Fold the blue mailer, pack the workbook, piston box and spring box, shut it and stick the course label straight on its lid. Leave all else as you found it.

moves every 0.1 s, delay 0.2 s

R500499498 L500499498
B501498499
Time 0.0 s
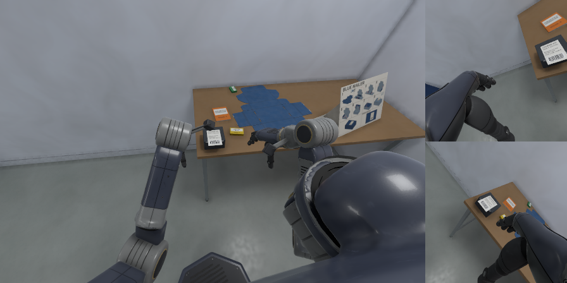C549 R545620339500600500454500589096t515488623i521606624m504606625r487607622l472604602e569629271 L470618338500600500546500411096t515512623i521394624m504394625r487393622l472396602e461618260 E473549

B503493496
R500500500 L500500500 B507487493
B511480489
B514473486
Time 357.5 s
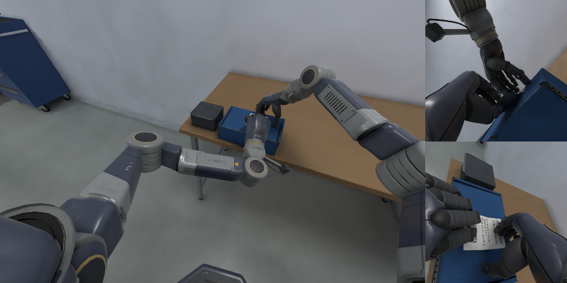C545 R556604383501600498441502581064t515507624i521585626m504587624r487587622l473589609e597563291 L543601372502551586468582452000t516459624i521448625m504450625r488454621l472451609e455585323 E513545

Ri500502499
Ri501503499
Lt500492497i499507497m500503499
Ri500501500m500501502 L500498500t500497499i500502499m500501500
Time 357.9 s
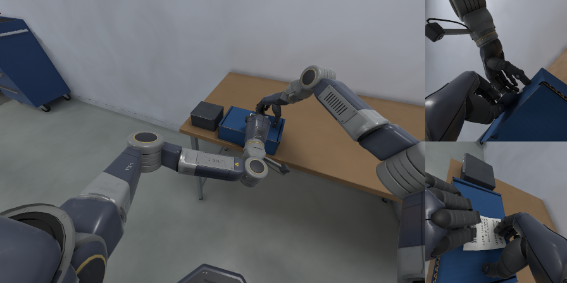C545 R556604383501600499441502581064t515507624i521587625m504586624r487587622l473589609e597563291 L543601372502551586468582452000t516459624i521448625m504450625r488454621l472451609e455585323 E513545

Ri500499501 L501497500t500501500i500499500m500499500r500499500l500499500
L501497501t500502500i500498500m500498500r500497500l500497500
R501507498 L501497501t501500500i500499500m500499500r500499500l500499500
Ri500499500m500502502 L500497501t500501500i500498500m500498500r500498500l500498500
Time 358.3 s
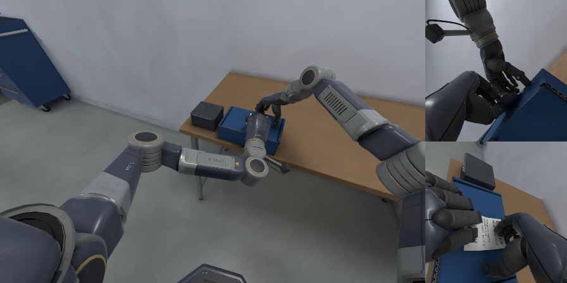C545 R556603383501600499441501581064t515507624i521587626m504586625r487587622l473589609e597563291 L543600372502551586468582452000t515461624i521447625m504448625r488452621l473449609e456584323 E513545

L500497500t501504500i500496500m500496500r500496500l500496500
Rm500503502 Lt500509500i500492500m500490500r500485500l500485500
L499498498t500507500i500496500m500494500r500490500l500492500
Ri499499500 L499498496t500509500i500494501m500493501r500492500l500492500
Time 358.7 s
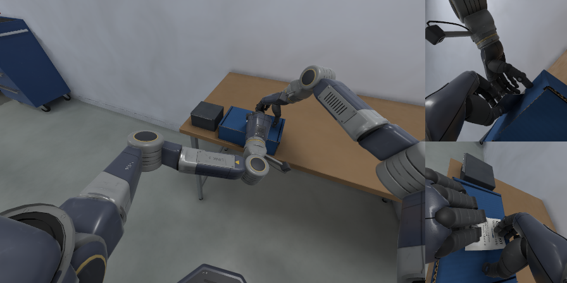C545 R556603383501600499441501581064t515507624i521587625m504585625r487587622l473589609e597563291 L543599372502551586468582452007t516465624i521443625m504444625r488447621l472444609e456584323 E513545

Rm500504502 L498498494t499508500i500495501m500495501r499494500l500494500
R501507497 L496497489t498507500
Rm500505502 L494497486t497506500i500497500m500497500r499495500l500495500
Rm499507502 L494497485t496504500
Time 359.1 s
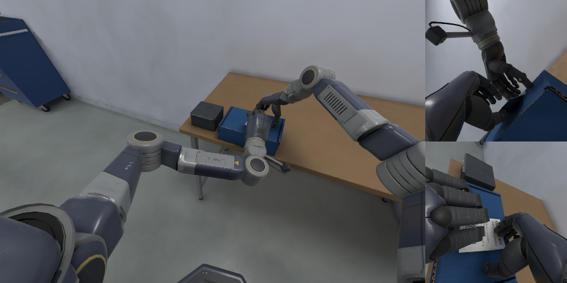C545 R555603382501600499441501580062t515507624i521586625m505583625r487587622l473589609e597563291 L543599370502551586468582452023t518474624i521436626m504436626r488436621l472434609e455584323 E513545

Ri500501500m498508502 L494497485t495503500e496498501
Rm498509502 L496497489t495502499m500499500
Rm498509502 Lt495500499
Ri500501500 L499500499
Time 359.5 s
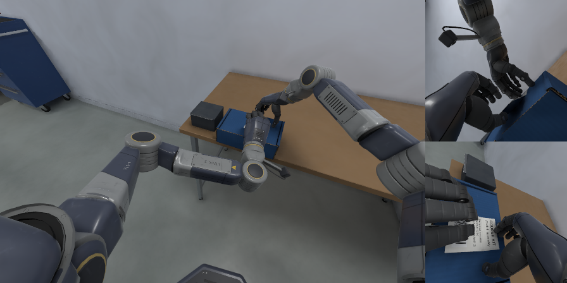C545 R555603382501600499440501580063t515507624i521586625m505585625r487587622l473589609e597563291 L541598366502551586468582452028t515478624i521435625m504435625r487434621l472432609e454584323 E513545

Rm498508502 Lt501495500
Lt502495501
Rm498509502
L500501501t502498500
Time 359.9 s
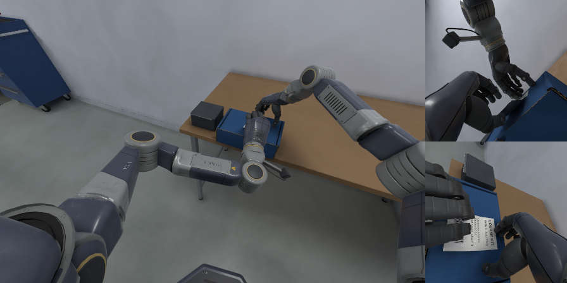C545 R556603383501600499441501580064t515507624i521587625m504585625r487587622l473589609e597563292 L541598366502551586468582452024t514474624i521435625m504434625r487434621l472432609e454584324 E513545

L501501501t501499500
L501501501
hold
Ri501499500m498510501
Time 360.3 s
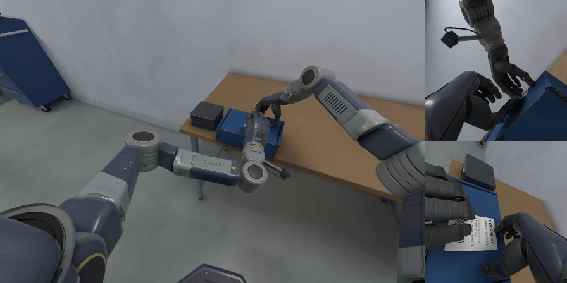C545 R556603383501600499441501580064t515507624i521587625m504586625r487587622l473589609e597563292 L541598366502551586468582452023t515472624i521435625m504434625r487434621l472432609e454584324 E513545

hold
R502504499
R501497498i500499500
R498492494
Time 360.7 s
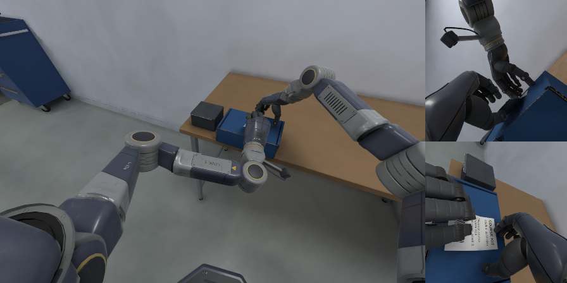C545 R556603383501600499441502580065t515507624i522587625m504588625r487587622l473589609e597563292 L541598366502551586468582452023t515472624i521435625m504434625r487434621l472432609e454584324 E513545

R493492484i499500500m500503501
R491495476500501499500m502494499e515497490
R491501476m502492499e515500488
R493505483m501493499e508503494
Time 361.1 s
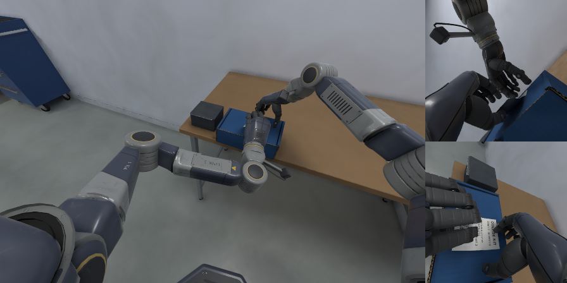C545 R553601375503600498442504581067t515507624i521586625m503592626r487587622l473589609e601561288 L541598365502551586468582452023t515472624i521435625m504434625r487434621l472432609e454584323 E513545

R496511492e503507497
R499512498e500505500
R500510499e499506500
R501510499i501501500e498505501
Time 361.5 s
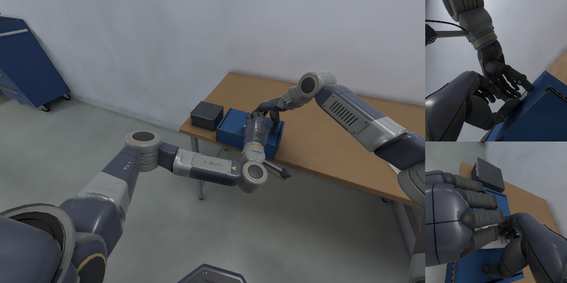C545 R552604373502600499442502581064t515507624i521585625m504586625r487587622l473589609e604563286 L541598366502551586468582452023t515472624i521435625m504434625r487434621l472432609e454584323 E513545

R501510499i501502500
hold
R500510499497500499500m500501501
hold
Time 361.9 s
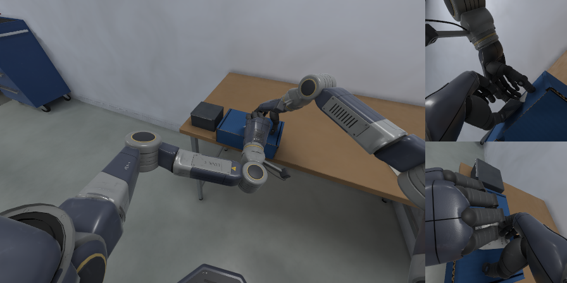C545 R552604373501600500442501581063t515507624i521585625m504586624r487587622l473589609e604564286 L541598366502551586468582452023t515472624i521435625m504434625r487434621l472432609e454584324 E513545

Ri501503501
Rm500502502
Ri500504501 L499500499
R500510498 L498501497
Ri500505500 L497501494
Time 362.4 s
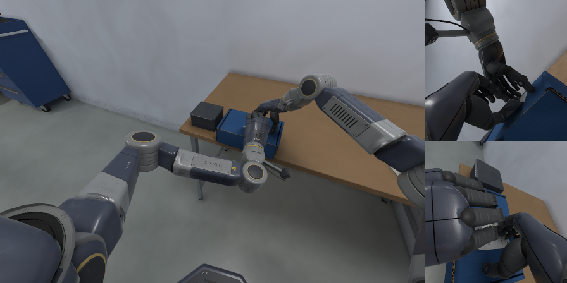C545 R552604373500600500442500581063t515507624i521585626m504586625r487587622l473589609e604564286 L541598366502551586468582452023t515472624i521435625m504434625r487434621l472432609e454585324 E513545

L496501492
Rm500502501 L495500491
Ri501506499 L494499490
Rm500503501 L495499492
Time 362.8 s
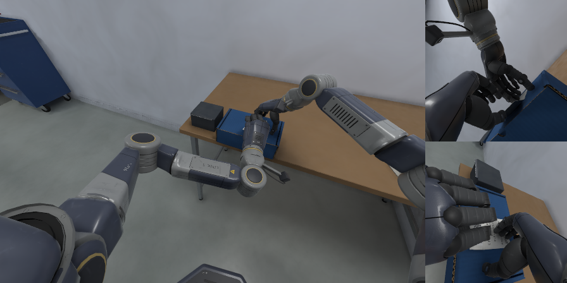C545 R552604373500600500442500581064t515507624i521585626m504586625r487587622l473589609e604564286 L539599362502551586468582452023t515472624i521435625m504434625r487434621l472432609e453586323 E513545

R500510499 L497499496
Rm500503502
L500500500
Ri500501500
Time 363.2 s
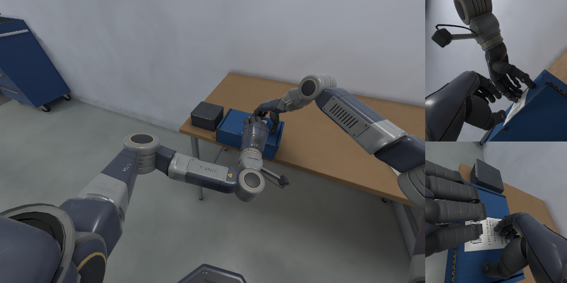C545 R552604373501600500442501581066t515507624i522590625m504586624r487587622l473589609e604564286 L538598360502551586468582452023t515472624i521435625m504434625r487434621l472432609e452586323 E513545

Rm500504503 L497499494
Ri499499501 L491498480e496501500
R501505498i499498501m500505503 L486502473499501499500e492503499
R501495497i500497500 L485509477497504496500
R498491491i500497500m500505502 L486518485495507493500
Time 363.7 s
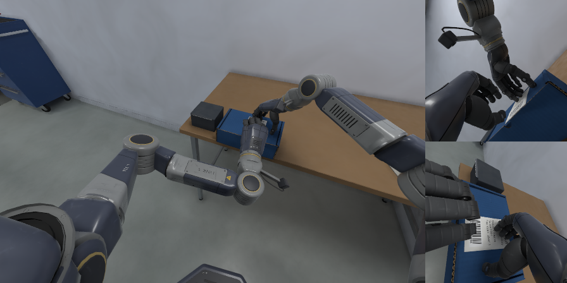C545 R552604373501600500442501581066t515507624i521590625m504585625r487587622l473589609e604564286 L536598354503551586468582452023t515472624i521435625m504434625r487434621l472432609e451587323 E513545

R491493480m500501500 L486526493493509490500
R490500477m500498498 L487530496491510489500e464508490
R494510486m500497498e505503495 L488531498491510489500e465504489
R498513496 L491526499493509491500e472502490
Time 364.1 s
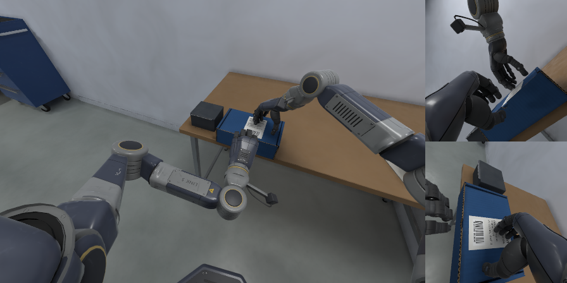C545 R549602366502600497442503581066t515507624i521587626m504589627r487587622l473589609e607562283 L530609348521559578473580447023t515472624i521435625m504434625r487434621l472432609e437591318 E513545

R500508500m500499500 L496514500496505496500
hold
hold
hold
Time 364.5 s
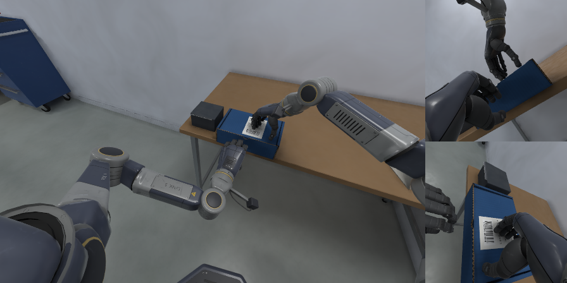C545 R549604365501600498442502581064t515507624i521586626m504587625r487587622l473589609e608563283 L528616348533561572475579444023t515472624i521435625m504434625r487434621l472432609e430592316 E513545

hold
R501502498
R500493497
R497489492
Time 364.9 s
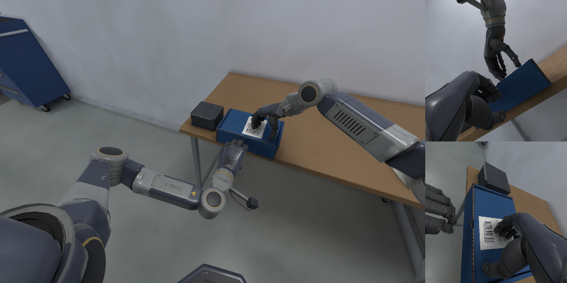C545 R549604365502600498442503581065t515507624i521586626m504587625r487587622l473589609e608563282 L528616348532562572474579444023t515472624i521435625m504434625r487434621l472432609e430592316 E513545

R491493481
R491502478
R495511487e503504497
R498513497e500504500
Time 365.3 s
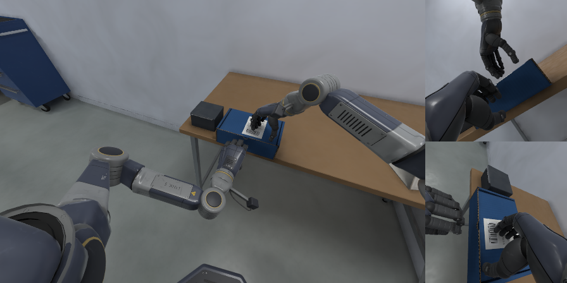C545 R546602359502600497442504581065t515507624i521586626m504587626r487587622l473589609e610562280 L528616348532561572474579444023t515472624i521435625m504434625r487434621l472432609e430592316 E513545

R500507500 L499500500
hold
hold
hold
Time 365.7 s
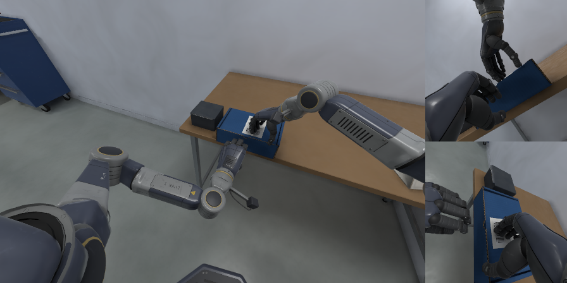C545 R546603359501600498442502581064t515507624i521586626m504585625r487587622l473589609e611562280 L528615348532561572474579444023t515472624i521435625m504434625r487434621l472432609e429591316 E513545

Rm500502501
R501500499
R501487499
R506475496t500492500i500508500m500510501r500507500l500506498
R517470488t500484500i500516500m500516500r500512500l500511495
R528471482t501482499i500518499m500518500r500516500l500511495e516488481
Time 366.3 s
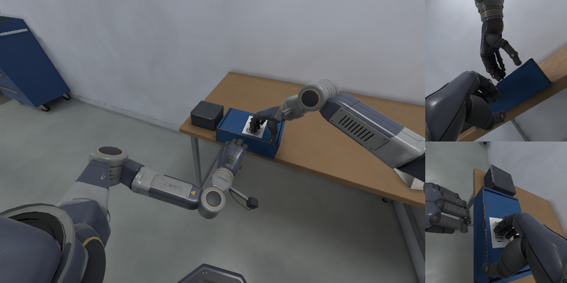C545 R546600358502600497442503581065t515507624i521587626m504588626r487587622l473589609e611560279 L528616348532562572474579444023t515472624i521435625m504434625r487434621l472432609e429591315 E513545

R533474479m500511499l500507496e517489478
R536476478r500507500l499506497e518491474
R537476478r500504500l499506497
R536476478t500499500l499506497
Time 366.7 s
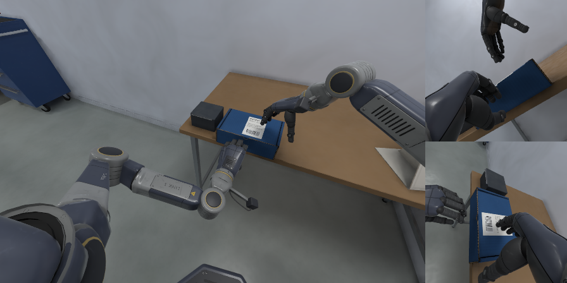C545 R559588351502600497442503581096t515489623i521605624m504606626r487604622l473598605e619556269 L528616348532561572474579444023t515472624i521435625m504434625r487434621l472432609e429592316 E513545

R536476478
R529481483e508493482
R514491491e504495490
Re500500500
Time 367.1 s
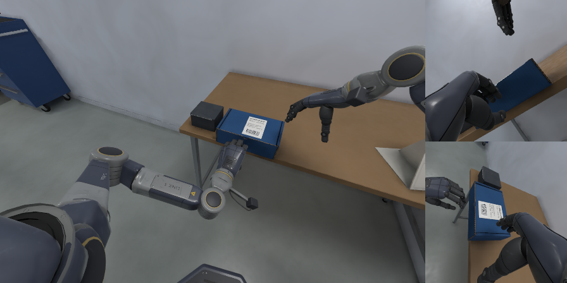C545 R576577341502600497442503581096t515488623i521606624m504606625r487607622l472604602e624554258 L528616348532561572474579444023t515472624i521435625m504434625r487434621l472432609e429592316 E513545

R498499500
hold
hold
hold
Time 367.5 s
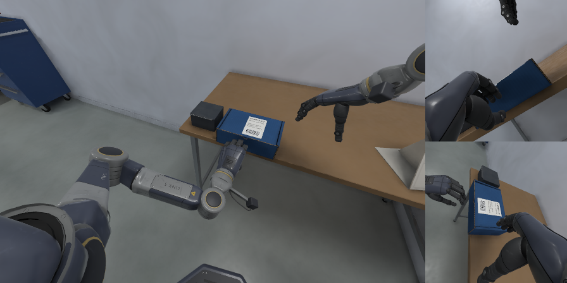C545 R577577340502600497442504581096t515488623i521606624m504606625r487607622l472605602e624554258 L528616348532562572474579444023t515472624i521435625m504434625r487434621l472432609e429592316 E513545

L499498498
L499498498
hold
hold
L504499509
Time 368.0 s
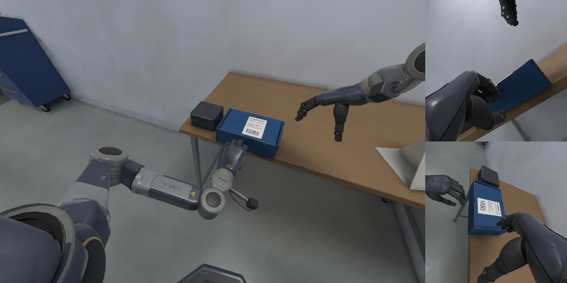C545 R577577340502600497442504581096t515488623i521606624m504606625r487607622l472605602e624554258 L528616347532562572474579444023t515472624i521435625m504434625r487434621l472432609e429592316 E513545

L509499519
L509500518
L506500514
L505499512e505495504
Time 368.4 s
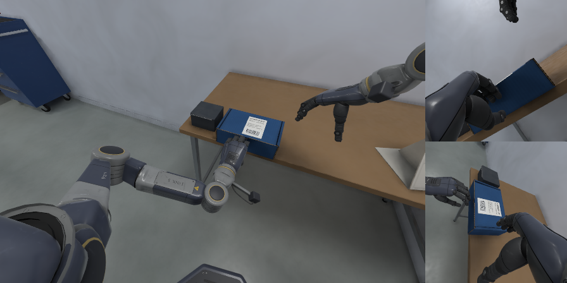C545 R577577340502600497442504581096t515488623i521606624m504606625r487607622l472605602e624554258 L531616354532562572474579444023t515472624i521435625m504434625r487434621l472432609e431591316 E513545

L505499511
L504499509
L502499505
L497498495
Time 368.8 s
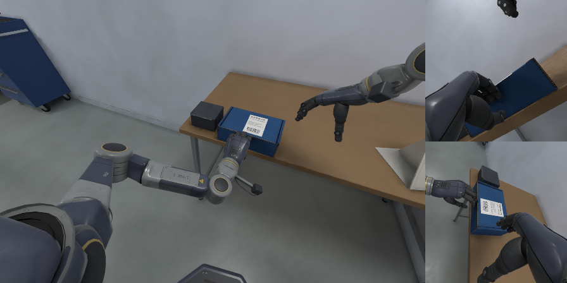C545 R577577340502600497442504581096t515488623i521606624m504606625r487607622l472605602e624554258 L533616359532562572474579444023t515472624i521435625m504434625r487434621l472432609e433590318 E513545

L492497484
L489496478e493502497
L488495477t500504500i500496500m500496500r500496500l500496500e491499498
L482488482498503501500t500512500i500487500m500488500r500489500l500488500e479489497
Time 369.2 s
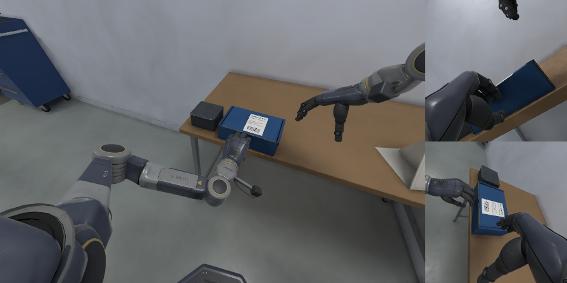C545 R577577340502600497442504581096t515488623i521606624m504606625r487607622l472605602e624554258 L531615353532561572474579444023t515472624i521435625m504434625r487434621l472432609e431590317 E513545

L474480488497507502500t500520500i500480500m500480500r501485501l499480500e463475494
L466472496496512503500t500525500i499475500m500475500r501480501l499478498e446455488
L462466501494515504500t500527499i499474499m500479501r500475500l500479494e437437478
L460463503493516505500t500521499i500481499m500479500r500476500l501487494e438429464
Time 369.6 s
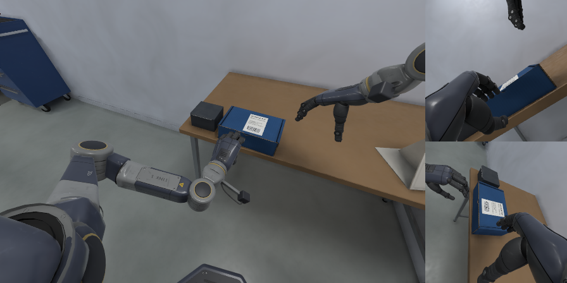C545 R577577340502600497442504581096t515488623i521606624m504606625r487607622l472605602e624554258 L520607348538565566466576444061t515491625i521415626m504415626r488418622l471411609e415579314 E513545

L460463503494516505500t500513498r500483499l501491495e447428452
L460463503494516504500i500496499l500495497e458435443
L463466503494515504500e471453445
L478480501496509503500e485478467
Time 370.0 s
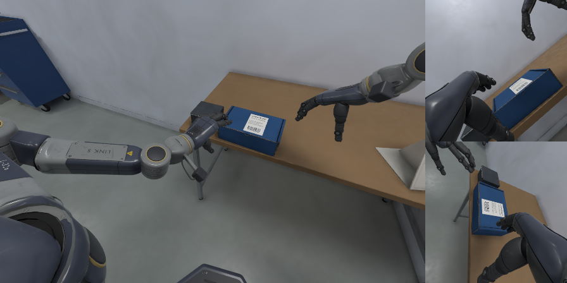C545 R577577340502600497442504581096t515488623i521606624m504606625r487607622l472605602e625554258 L503591349547574549448568448096t515512623i521395625m504394626r488393622l472397603e392548293 E513545

L493493500e496496491
L500499500500501499500e500502500
Le500502501
L500500499500500500500
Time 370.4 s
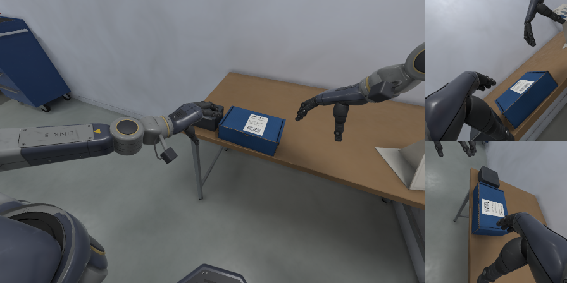C545 R577577340502600497442504581096t515488623i521606624m504606625r487607622l472605602e625554258 L497586350549577542442564450096t515513623i521396625m504394626r488393622l472396602e388542284 E513545

hold
hold
hold
hold
hold
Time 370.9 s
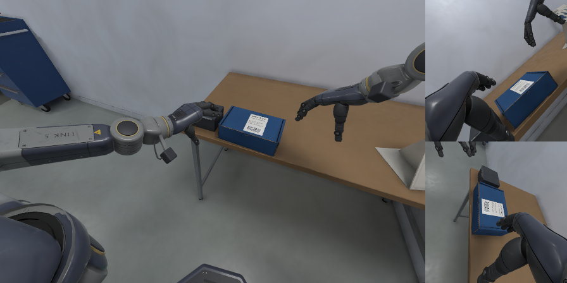C545 R577577340502600497442504581096t515488623i521606624m504606625r487607622l472605602e625554258 L497586350549577542442564450096t515513623i521396625m504394626r488393622l472396602e388542285 E513545

L501499499
hold
hold
hold
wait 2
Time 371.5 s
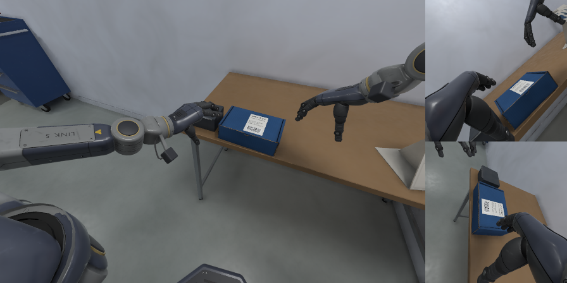C545 R577577340502600497442504581096t515488623i521606624m504606625r487607622l472605602e625554258 L497586350549577542442564450096t515513623i521396625m504394626r488393622l472396602e388542285 E513545

hold
hold
hold
hold
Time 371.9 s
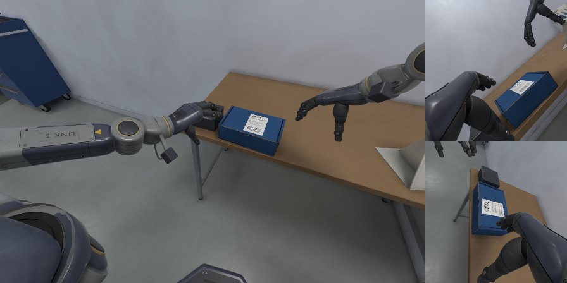C545 R577577340502600497442504581096t515488623i521606624m504606625r487607622l472605602e625554258 L497586350549577542442564450096t515513623i521396625m504394626r488393622l472396602e388542285 E513545

hold
hold
hold
hold
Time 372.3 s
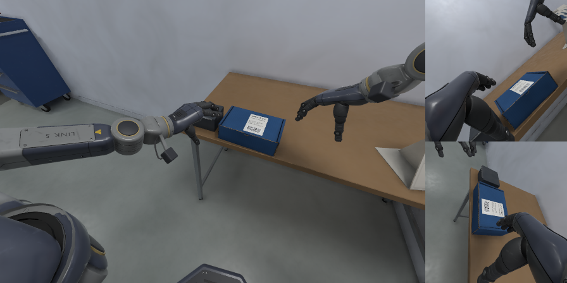C545 R577577340502600497442504581096t515488623i521606624m504606625r487607622l472605602e625554258 L497586350549577542442564450096t515513623i521396625m504394626r488393622l472396602e388542285 E513545

done
